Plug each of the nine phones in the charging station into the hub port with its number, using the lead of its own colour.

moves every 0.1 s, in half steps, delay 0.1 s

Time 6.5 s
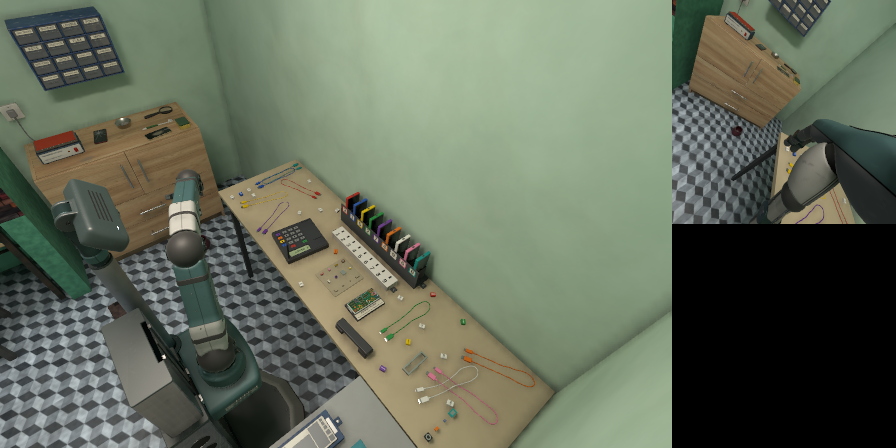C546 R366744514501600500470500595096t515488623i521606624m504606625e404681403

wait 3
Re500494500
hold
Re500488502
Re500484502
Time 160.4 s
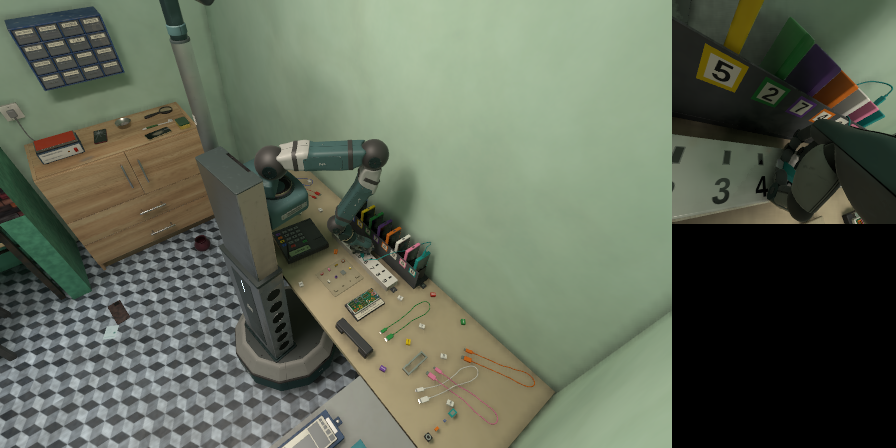C546 R533802497501600500600499499003t518534606i521560607m507543567e534667493

R498506500512518499500m500500497
R498506500520528498500
R496506500526534497500
R496504500528538495500m500501499
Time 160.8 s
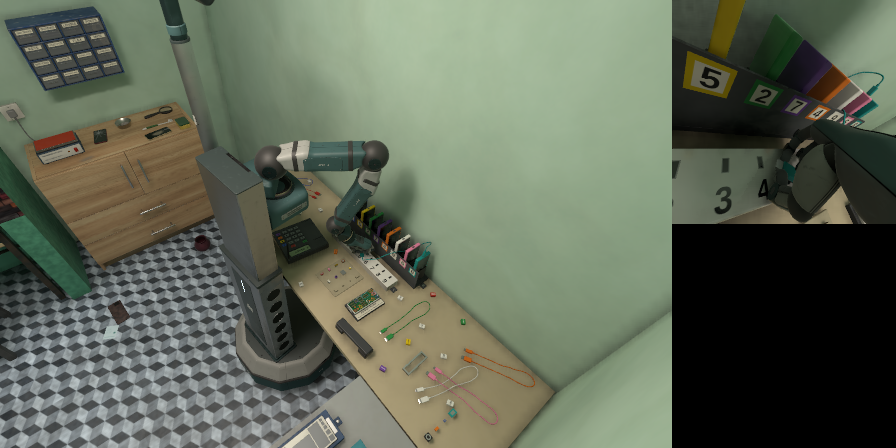C546 R533803498502600508599499487003t517534606i521560607m507544564e534668493

R496504500528536495500
R498504502527536491500
R498504502529534487500
R496504502529532485500t504514493i501483490
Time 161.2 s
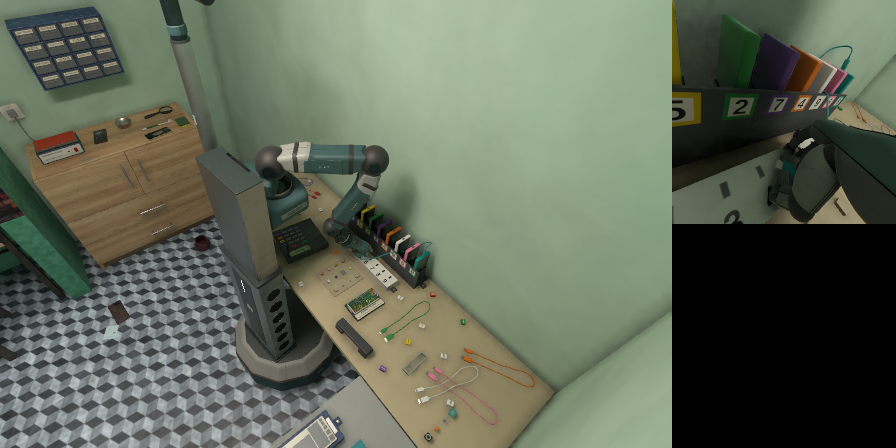C546 R533802499512596527592500461003t517534605i521561608m507544563e535672491

R498506502530532483500
R498506502530530481500
R498506502530528479500i503486492
R498506502530524477500
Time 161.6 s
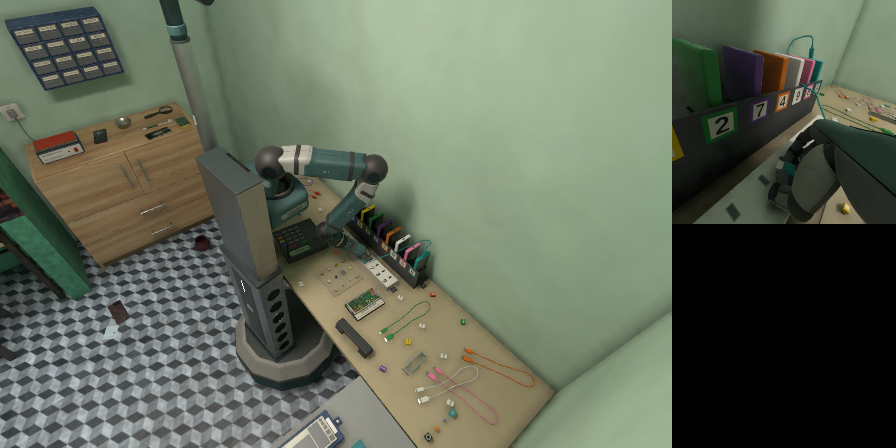C546 R534802500534584543579499439002t518534605i518559607m507544563e534684491

R498506502530522475500
R496504502528518475500
R496502502522514482500t501515492
R496498502515508488500
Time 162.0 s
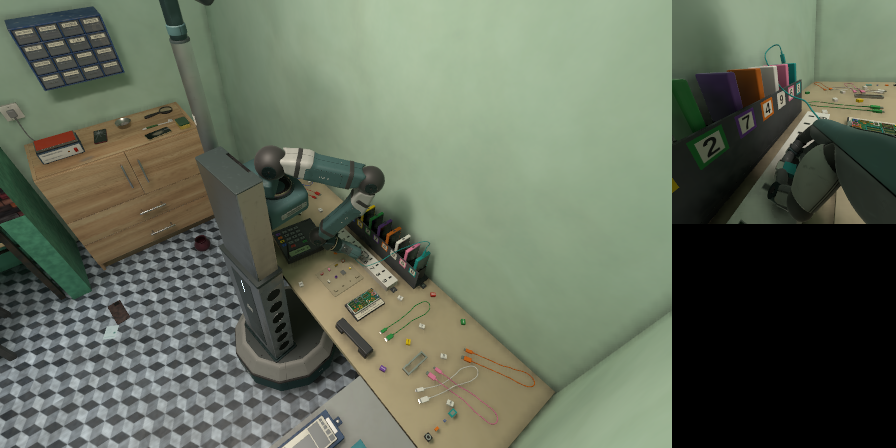C546 R534801500553568551570499428003t518535605i518559607m506545563e533693491

R498488502509504493500
R500484502
R500488500
hold
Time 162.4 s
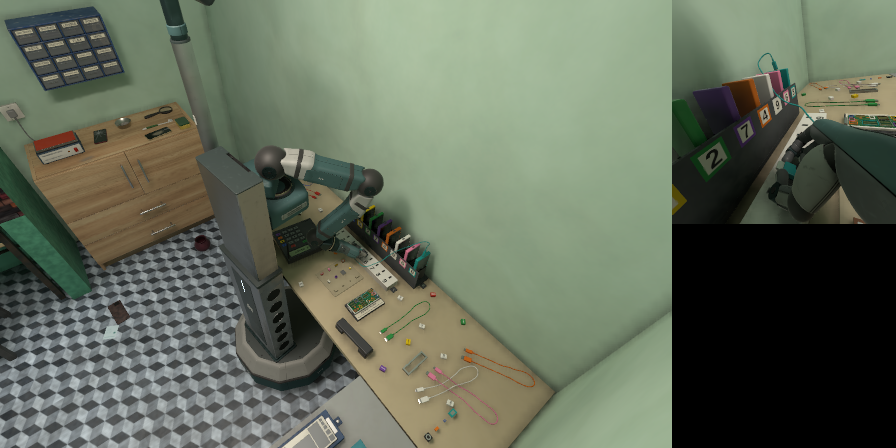C546 R534799501558562553567500426002t517535605i518559607m507545563e533695492

hold
hold
R502502498487492509500
R502504498474484521500
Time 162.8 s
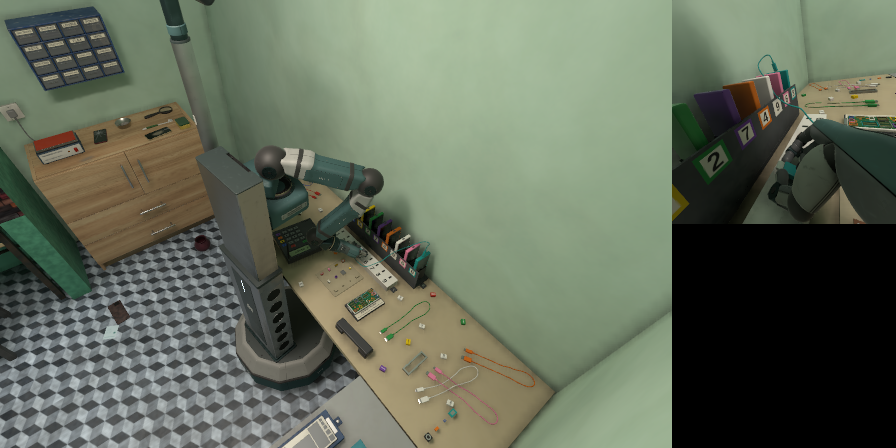C546 R534798501556565552569499427002t517535605i518559607m507545563e533693491

R504504498467478528500
R504504496463472530500
R502504496463468530500
R502504496465466528500
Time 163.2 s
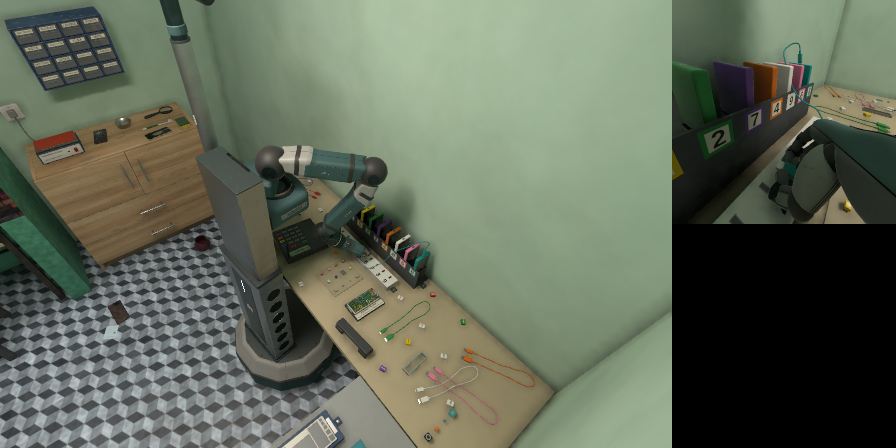C546 R534800499533585542580498440002t517535605i518559607m507545563e535682491

R504504498464462522500
R506502497463458516500
R506500497463456514500
R504500498465454512500
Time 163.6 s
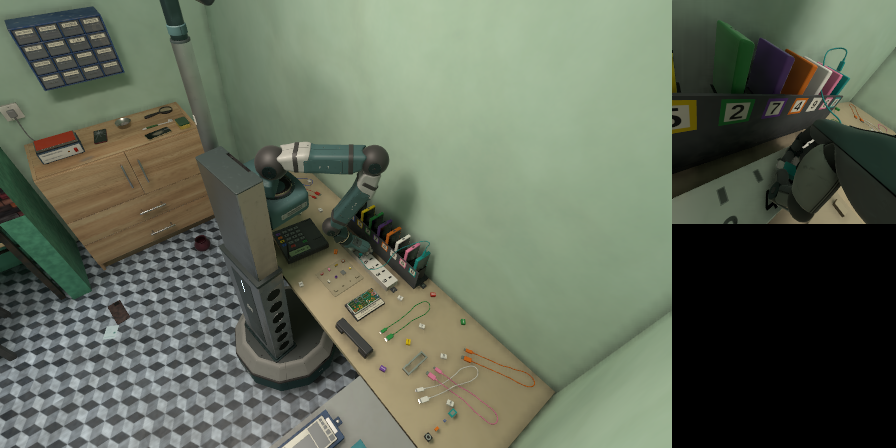C546 R534801498510597523594498467002t517535605i518559607m507545563e534671491

R504500498465454508500
R504500498464452504500
R504502500466452500500
R504502500468456497500
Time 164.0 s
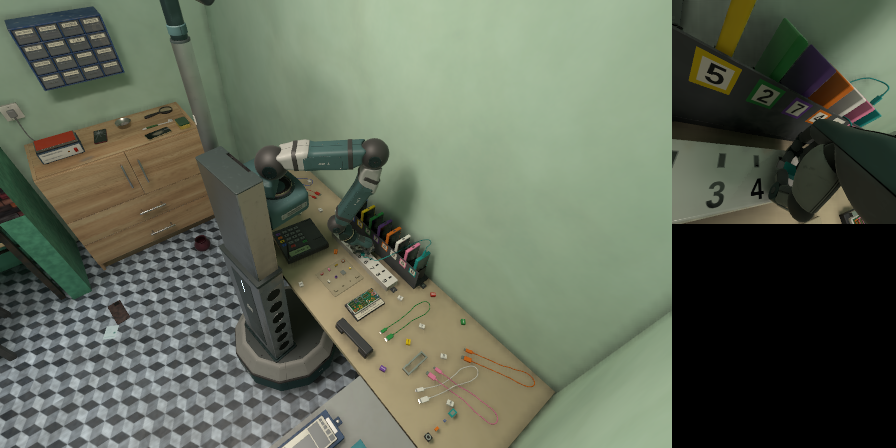C546 R534801496501600497600499502002t517535605i518559607m507545563e534666493

R502500500474464497500
R502500500482474498500
R500500500490486499500
R500500500
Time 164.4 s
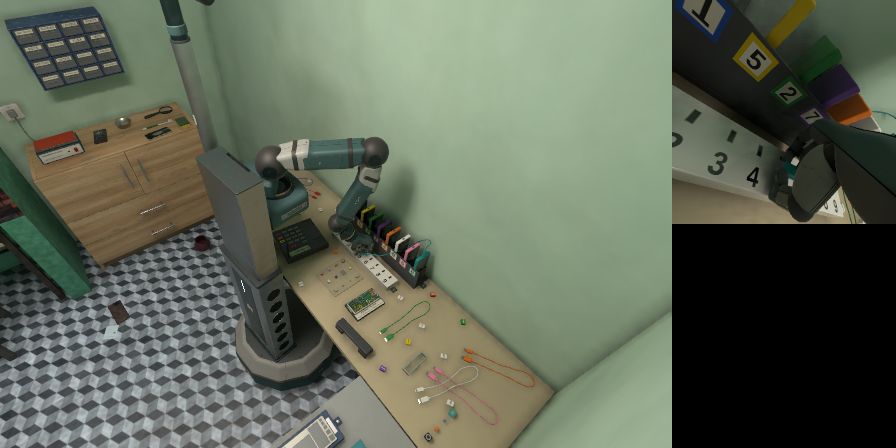C546 R535802496505598481596500526002t517535605i518559607m507545563e534666495

hold
hold
Rt501507496i501492496
Rt501500500i500499500
Rt500498500i500502500
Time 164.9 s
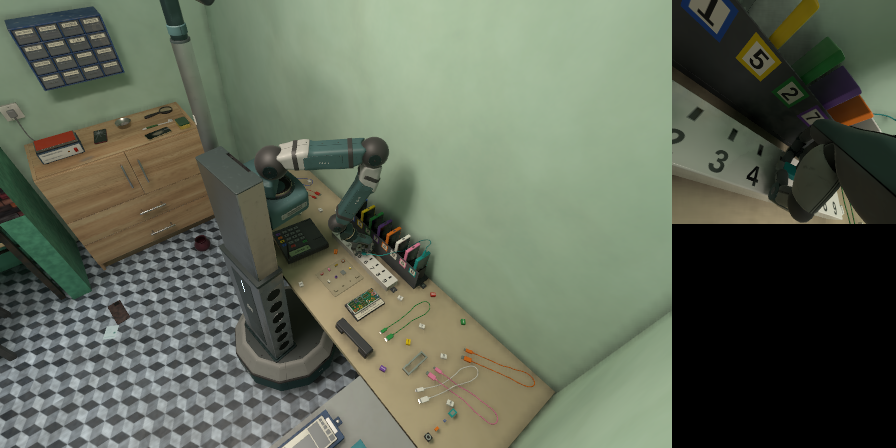C546 R535802495506598480596500527003t518534605i518559607m507545563e534666495

Rt500495502i500503500
Rt498491501i499508499m500499503
Rt499490501i499509499m500500506
Rt499494500i499506500m500499507
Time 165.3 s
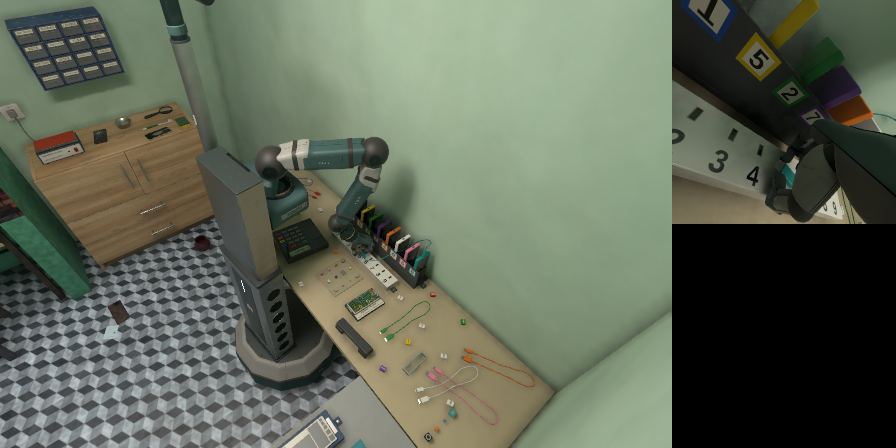C546 R535802496506598480596500527012t517527607i518566607m507544565e534666495

Rt500499500m500500506
Rm500500505
hold
Rm500500502
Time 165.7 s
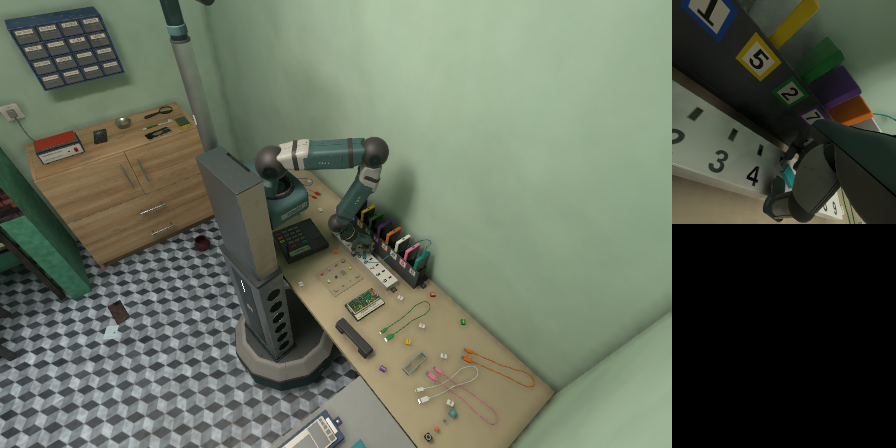C546 R535802496506598480596500527017t517524607i517570607m507544572e534666495

hold
R502488496m500500501
R503468490500504500500
R507458473502512500500
R511466453504520502500
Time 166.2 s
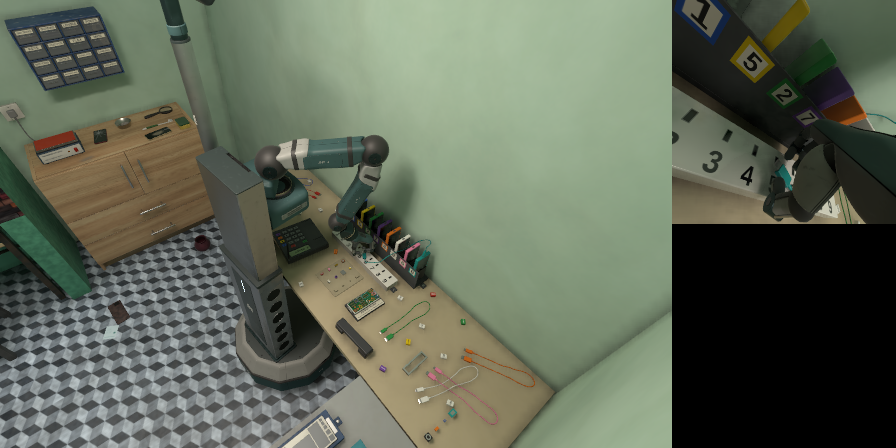C546 R535798495505598480597500526017t517525607i517570607m507544574e533662494

R514476446504522502500
R512484457502518502500
R507492471502512500500
R505496485
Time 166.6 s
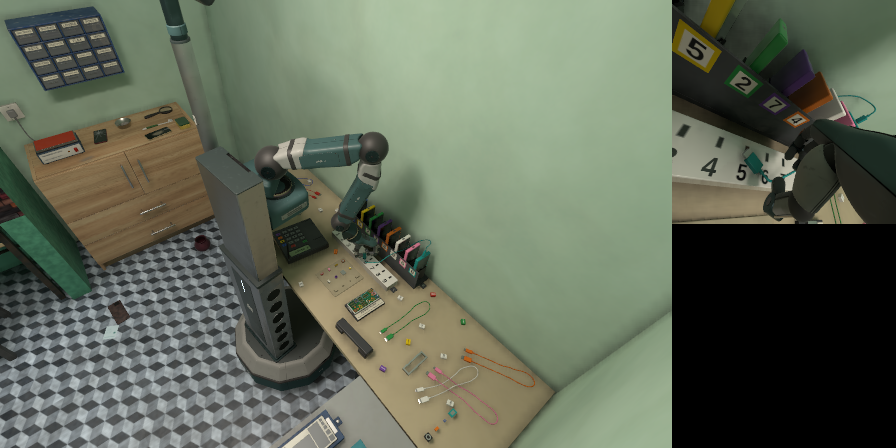C546 R537793485502598483599500512017t517525606i517570607m506544574e531655485

R501498492500502500500
hold
hold
R500500500
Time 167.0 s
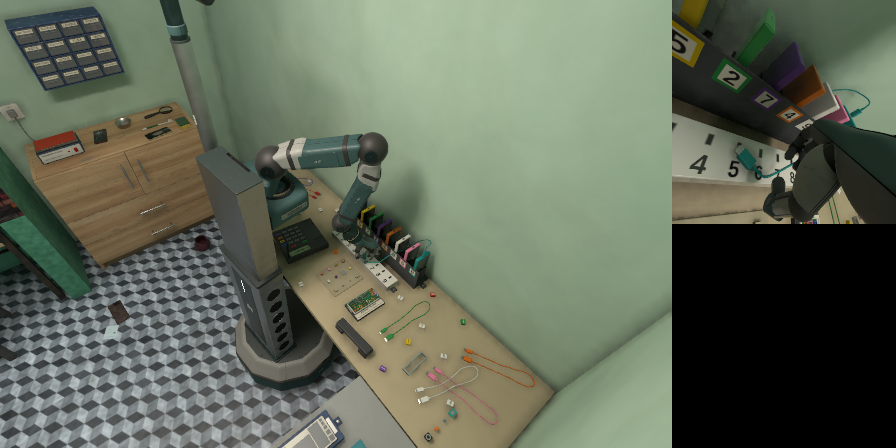C546 R538792483501598483600500509017t517525606i517570607m506544574e531654483

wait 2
R497508512508506499500t500501500i500499500
R495516525514512501500t501505498i501495498m500500498
R493522531518516500500t500502499i500498499m499500500
R491526533520518500500t501506498i501495498m500500498
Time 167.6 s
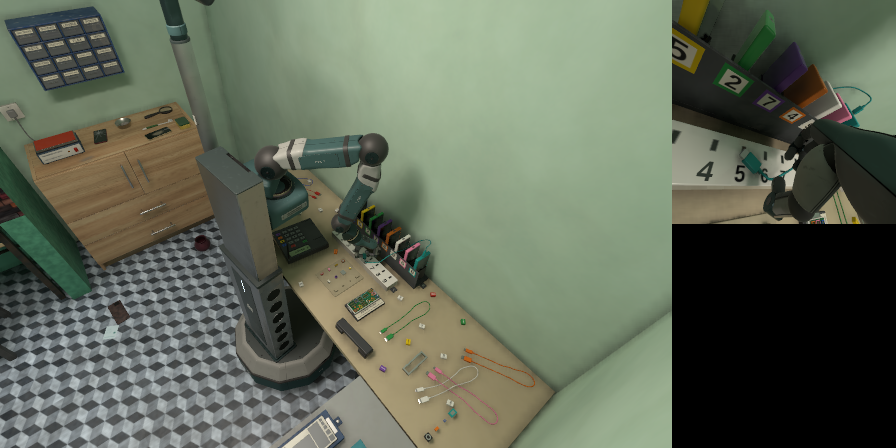C546 R537794486501599488600500504015t517526606i517568607m507544574e532656484

R493526527516514500500t500500501i500500501m500500501
R496524519510508501500t500503500i500496500m500500498
R497522508t500497501i500502502m500500502
R498520502502502500500i500502501
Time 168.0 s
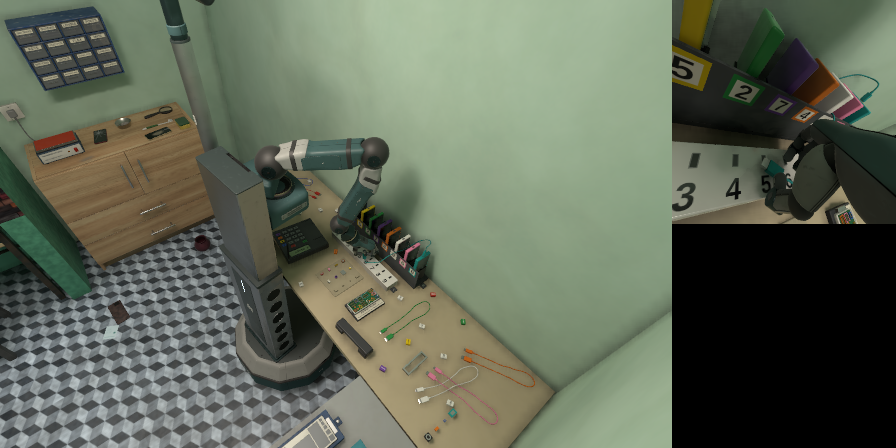C546 R536799492500600499600500494010t517529606i518565606m506544573e533662488

R500512502m500500502
hold
R500500500
hold
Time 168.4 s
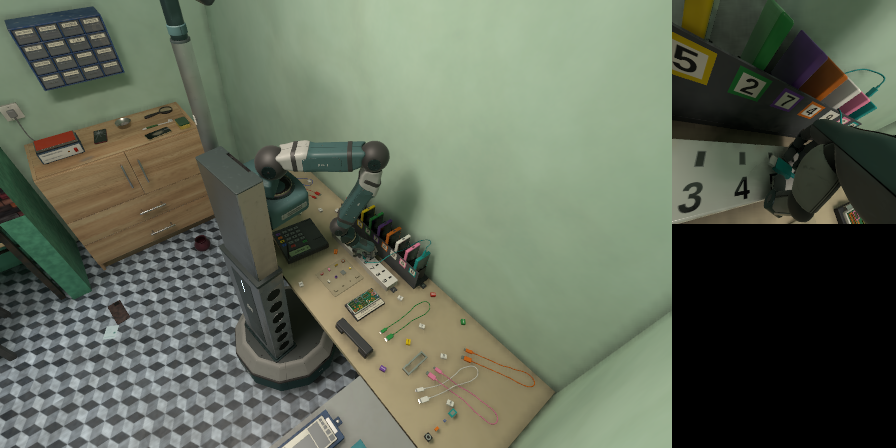C546 R536802492500600500600500493013t517527606i518567607m506544574e534665488

Rt500505500i500495500
R500504500
R500508500i500495500
R500508500i500496500
Ri500496501
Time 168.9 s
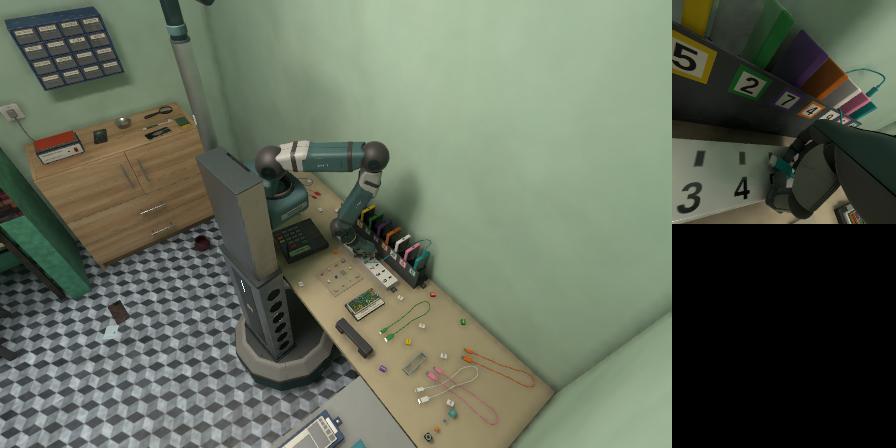C546 R536802492500600500600500493007t517531606i518563607m506544574e534666488

Rt500501501i500496501
Rt500503501i500496501
Rt500502499i500498499m500500499
Rt501508496i501492496m500500497
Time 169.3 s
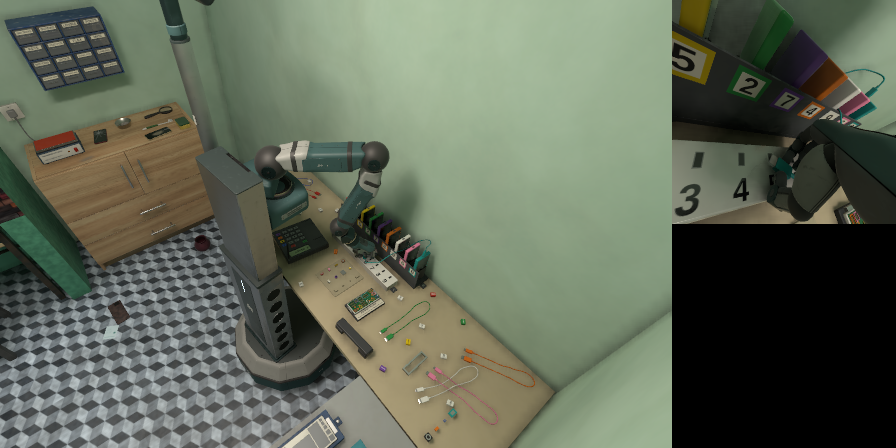C546 R536802492501600500600499493005t517532606i518561607m506544574e534666488

Rt502514492i503487492
Rt502515492i503486492m500500497
Rt502516492i503484492m500500497
Rm500500497
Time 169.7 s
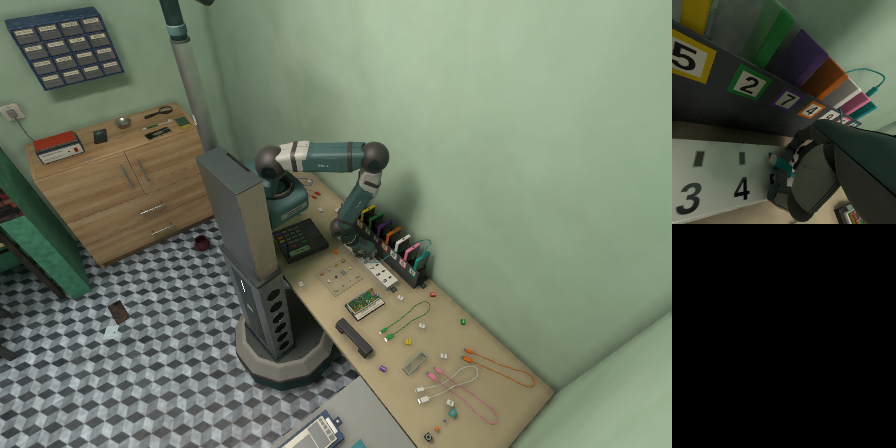C546 R536803492501600500600499493003t518534605i521560606m506544571e534666488

Rm500500497
Rm500500497
hold
Rm500500497
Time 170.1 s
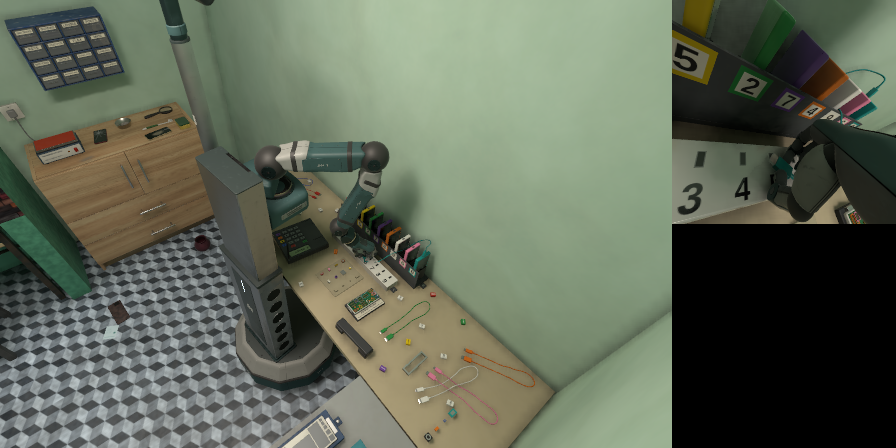C546 R536802492501600500600499493004t518533606i518560607m506544567e534666489

hold
R498506498500502502500
R498506498510514499500m500501498
R498506498518526496500
R500506498524534496500
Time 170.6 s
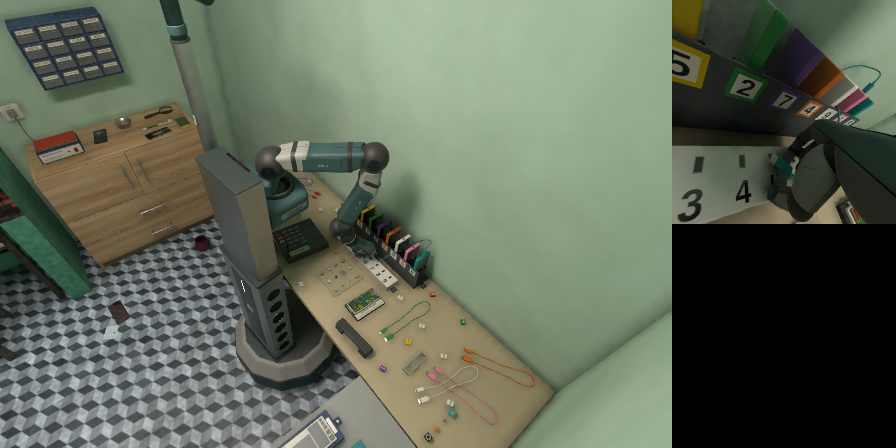C546 R536802492502600505599499486004t518533606i518560607m506544564e534666488

R500506498528538495500
R500506500527538493500
R500506500527536491500
R498506500527536487500
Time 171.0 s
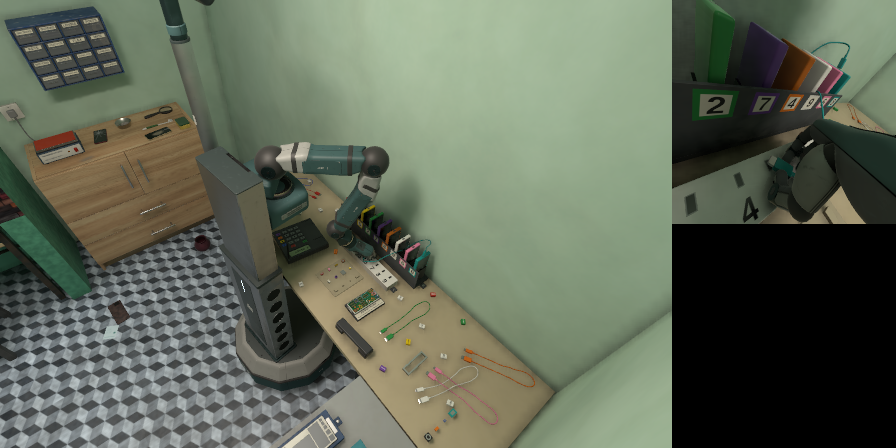C546 R537802493510597523592499460004t518534606i518561607m506545563e534669487

R498506500528534483500
R500506502528532481500
R500506502528530481500t502517491i503483490
R500506502528528479500
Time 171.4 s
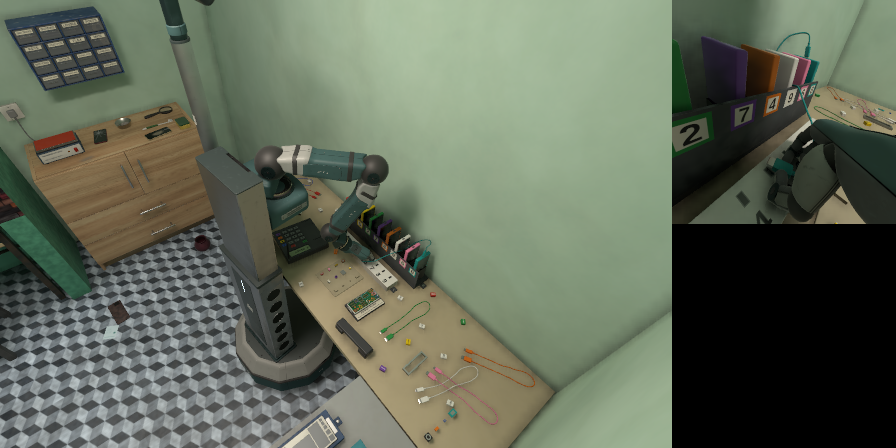C546 R537802494530588537579499439004t518534606i518560607m506545563e534676486

R500506500528526475500
R502508500529524473500
R502506502527522473500
R502500502522516478500
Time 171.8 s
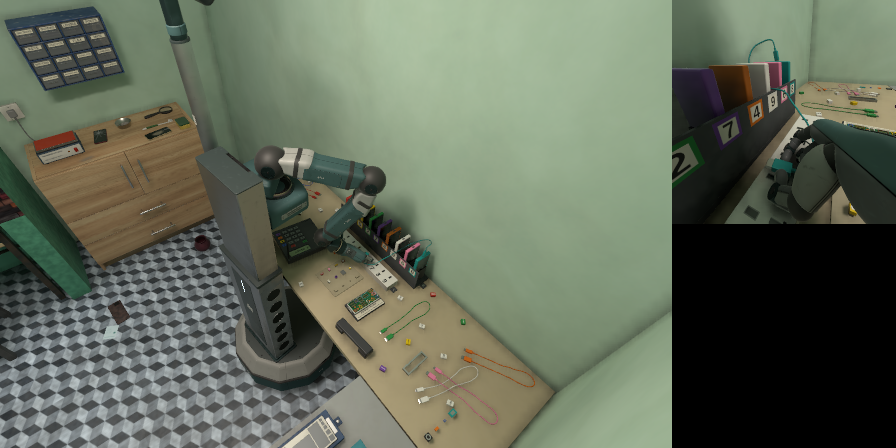C546 R538802494552572546567500425003t518534606i521560608m506545563e534688486

R502494500514510484500
R500486500507506491500
R500480500504502496500
R500484500
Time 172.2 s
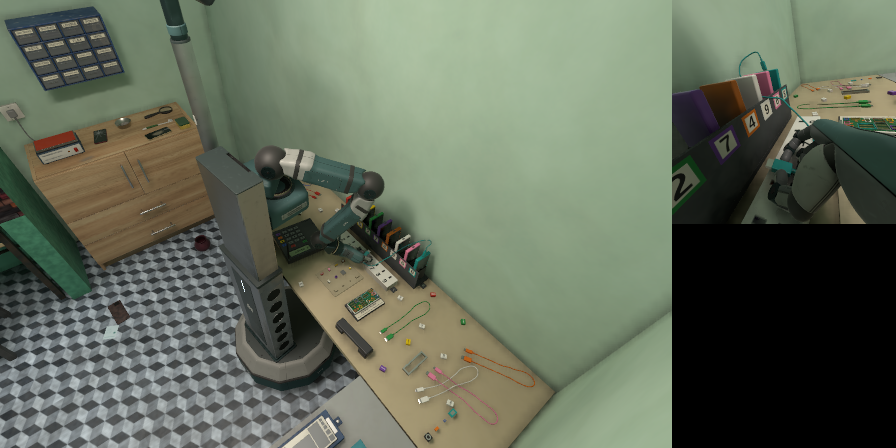C546 R539799494562562549562500421003t518534606i521560608m506545563e533693486

hold
hold
hold
R505482493490496505500t503522486i502478485
R509466487481492510500t503523485i502477484
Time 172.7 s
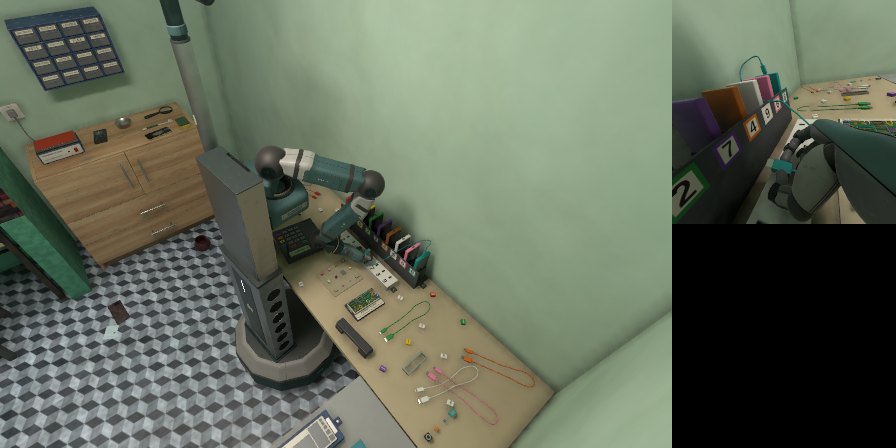C546 R539798495562561549562500421003t518534606i521560608m506545563e533693486

R512468481468484517500t503524485i503477484
R512478479458476524500t503524484
R512480479455470529500
R512480479455466529500
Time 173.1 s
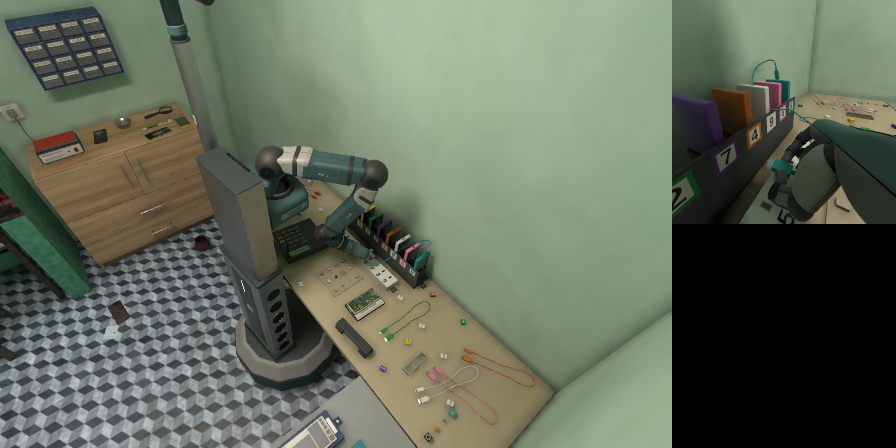C546 R541793490548579539571492430003t518534607i518560608m506545563e534677482

R512480479457464529500
R512482479459462530500
R512482479461458530500
R512482479461456526500
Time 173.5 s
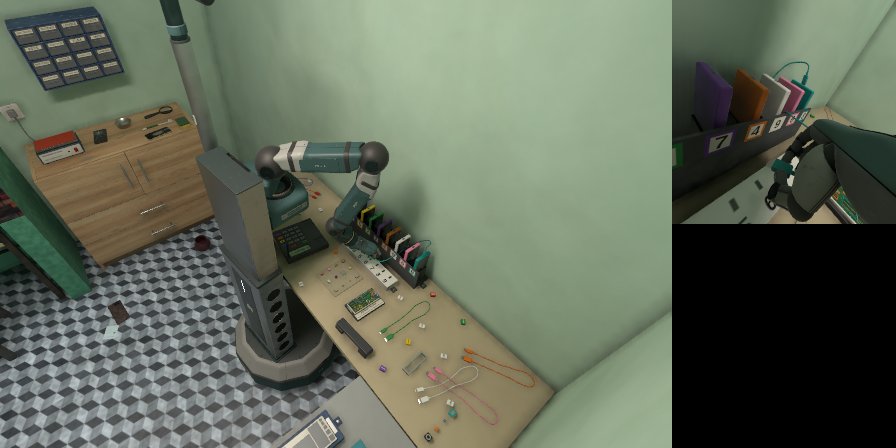C546 R542789485520596519589491455003t518534607i518560608m506545563e531658480

R514484478461454516500
R518490478458454504500
R518494480457454492500
R518498482454456485500
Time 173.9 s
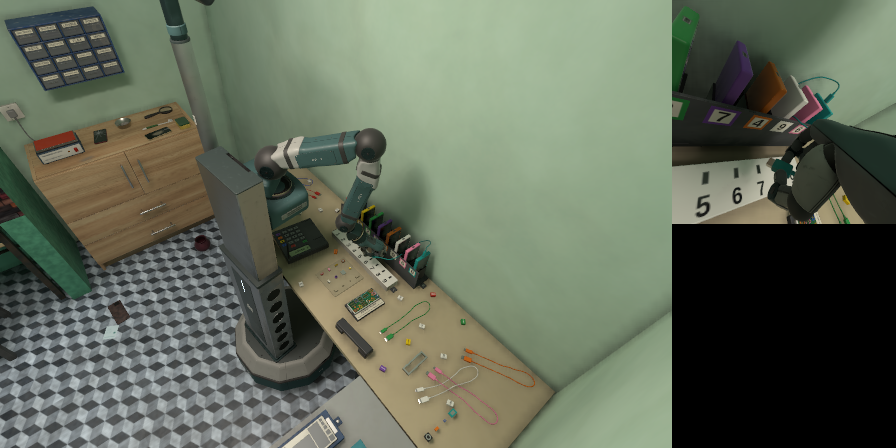C546 R545786478506599489600493494003t518534607i518560608m506545563e529649479

R518500484454458481500
R516500484452460479500
R516500482448464479500
R516500482448466481500
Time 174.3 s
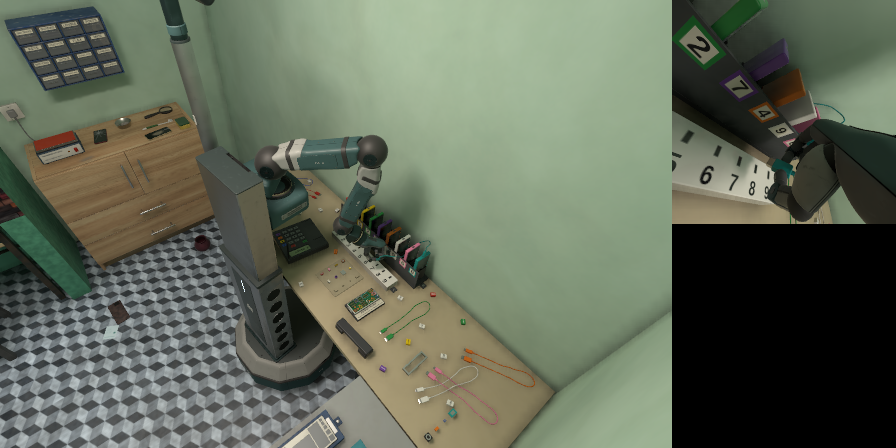C546 R549785474524590463596484525003t518534607i518560608m506545563e531655479

R516502484448470481500
R517508488452474483500
R518524496467482489500
R517538504483490494500
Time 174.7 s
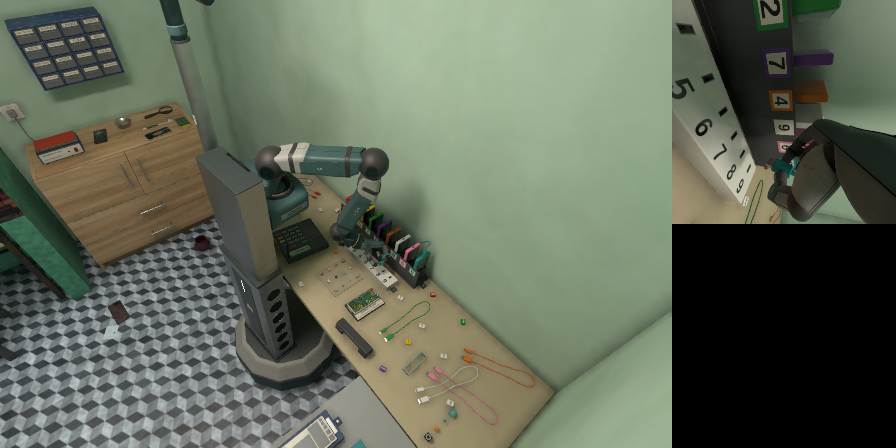C546 R554786470547564440584489554003t518534607i518560608m506545563e533669479

R513540507494494497500
R509532507498496500500
R505520506
R502510504
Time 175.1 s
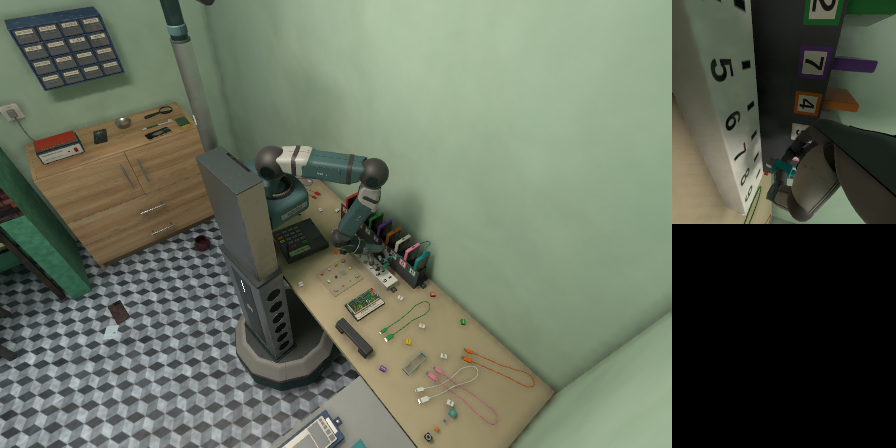C546 R557793471551560438581490557003t518534607i518560608m506545563e534676480

hold
R500502502
hold
hold
hold
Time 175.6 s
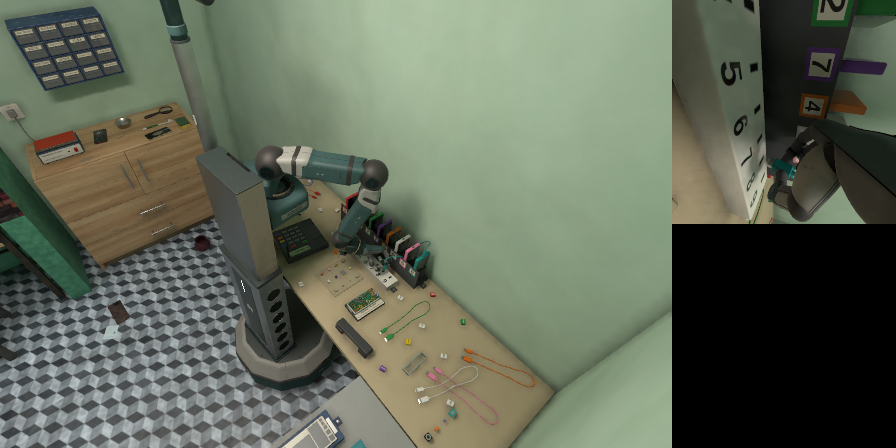C546 R557794471551560439581490558003t518534607i518560608m506545563e534677481

R502502500495496509500t502522485i505478485
R504506502490492515500t501521487i504480486
R504508502490492515500t501520487i504480487
R504506502493494511500t501519488i504481487
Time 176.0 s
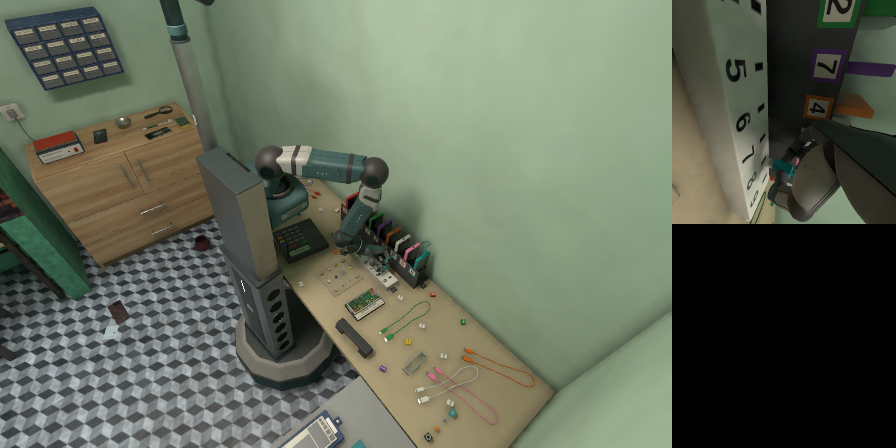C546 R557795471549561437579499561003t518534607i518560608m506545563e534675481

R502506502i503481488
R500506500498498502500i503482488
R498504500t501518489
R496504500
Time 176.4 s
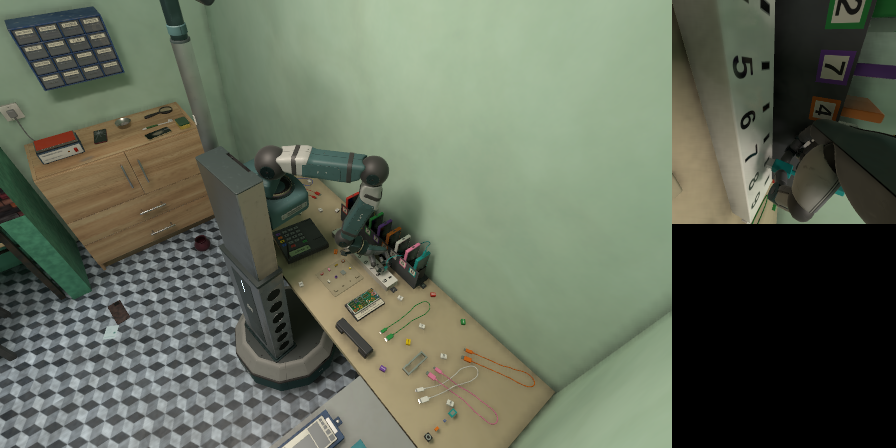C546 R558796471548561437578503563003t518534606i519560608m506545563e534674481

R496504500
R494504503
R494502503
R494502501
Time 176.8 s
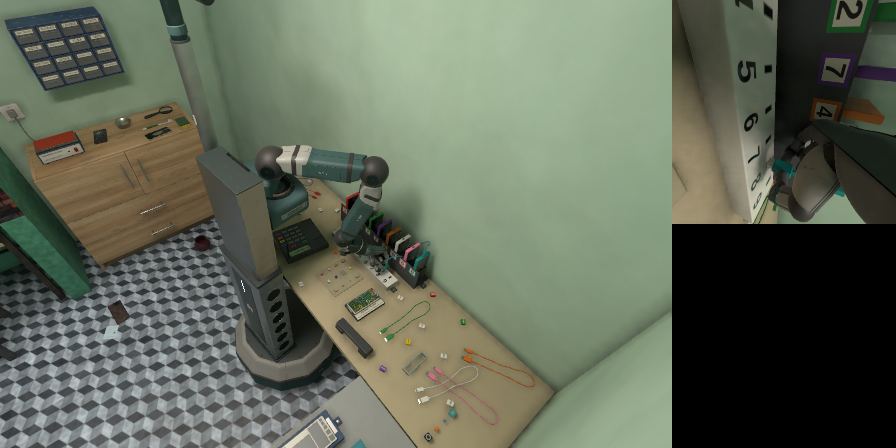C546 R557797472548561437578503563003t517534606i519560608m506545563e534675482

R496502500
R496502500
hold
hold
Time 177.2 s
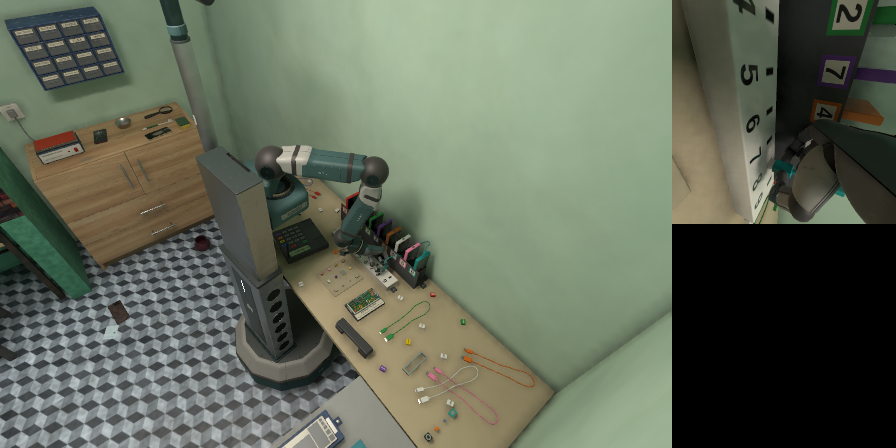C546 R557797472548561437578503563003t517534606i519560608m506545563e534675482

hold
hold
hold
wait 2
R498504500t503520488i503480487
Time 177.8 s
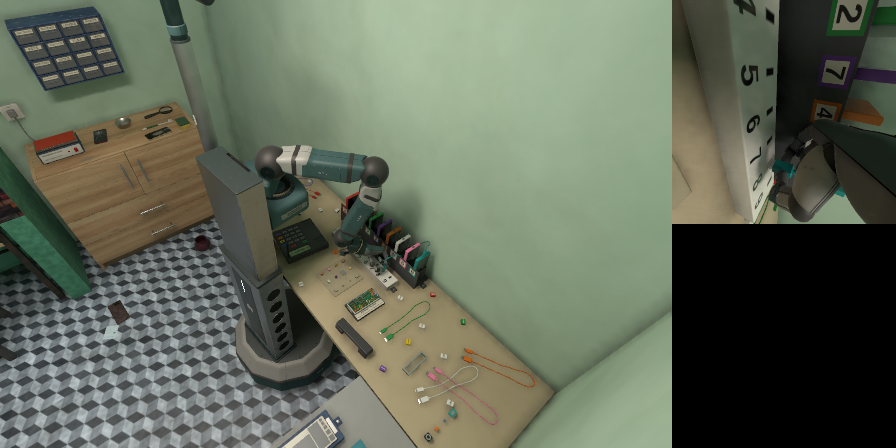C546 R557797472548561437578503563003t517534606i519560608m506545563e534675482

R498508500502502502500t504523485i504477484
R498508500515510512500t504524484i504477483
R498508500524516520500
R498508500504504504500i505477483
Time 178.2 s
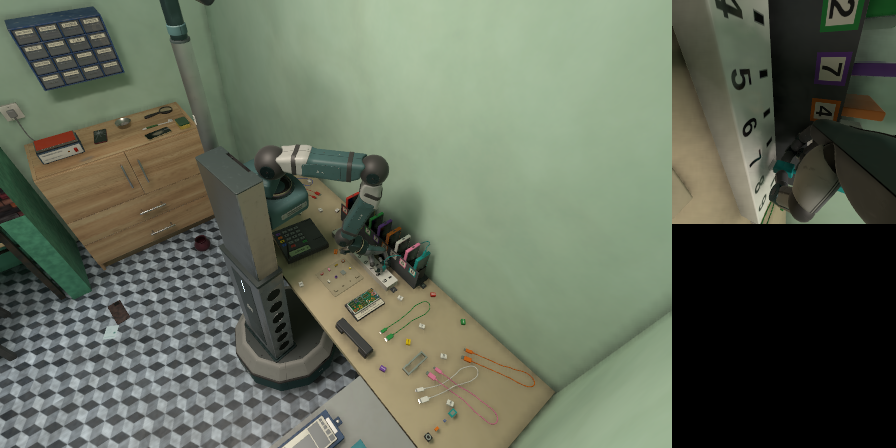C546 R556798472542568440580503559003t516534606i519560608m506545563e534674481

R496508500478486482500
R496510500458476466500
R496510500454478461500
R498508500491496491500
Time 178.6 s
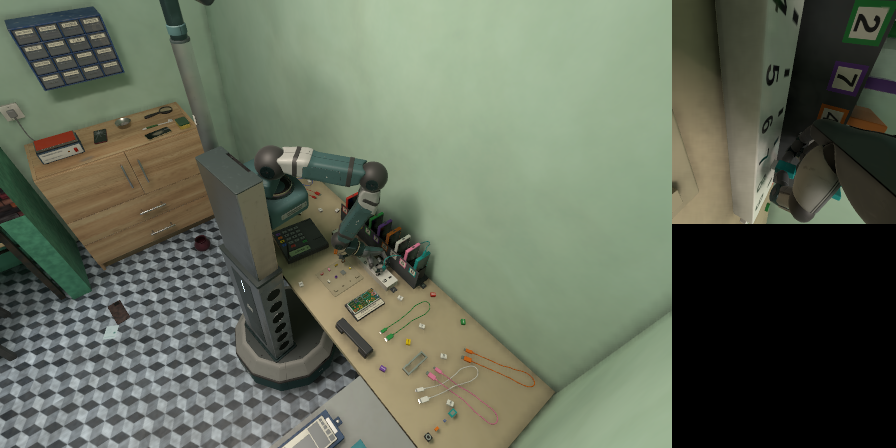C546 R557798472557549434574503567003t516534606i518560608m506545563e534681482

R502506498529514527500
R500504498529514527500
hold
hold
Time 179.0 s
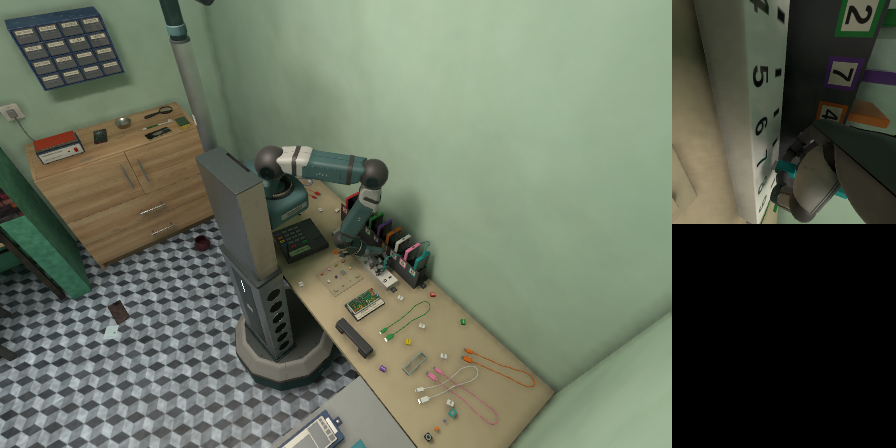C546 R557799472549561437578503563003t515534606i518560608m506545563e534678482

R498506500476488480500
R498508500460482466500
R498506498491496493500
R500506498531516527500
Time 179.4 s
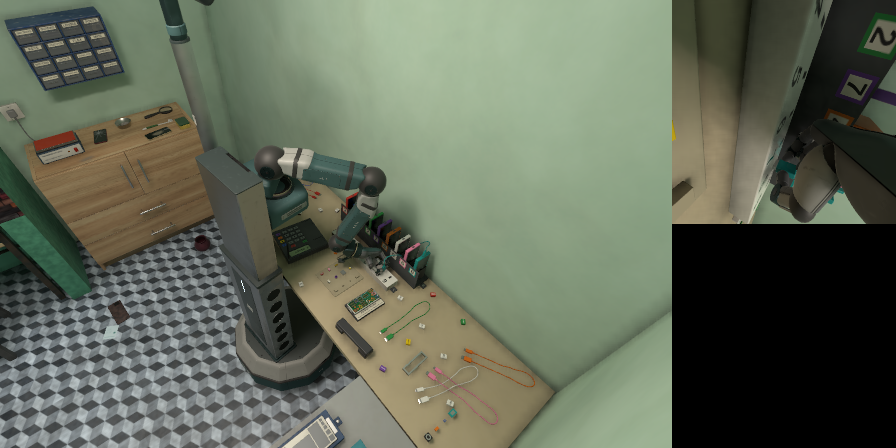C546 R557798472559547434574503567003t515535606i518560608m506545563e534685482

R500506496546526539500
R498506496542526534500
R496506498515510512500
R494508501489492493500
